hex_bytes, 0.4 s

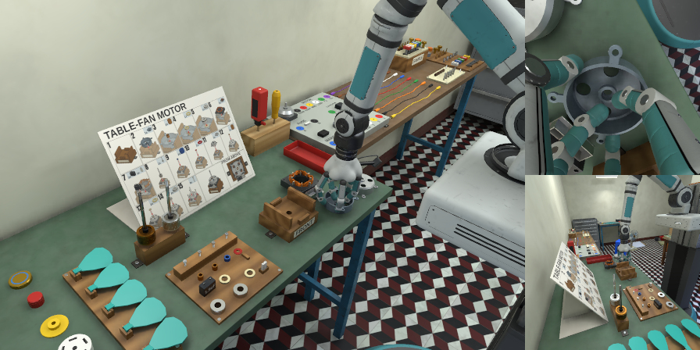R 253 729 952, 1 100 0, -68 0 -73, 78, tips 0 -57 147, 12 -4 147, 24 34 148, -25 34 148, -12 -4 147. Base. Camera 761, 2 57 82, 100 -4 0

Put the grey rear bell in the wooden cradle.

7DB8476157E57FB85699E800800800800800800800800800800800800800800800800800800
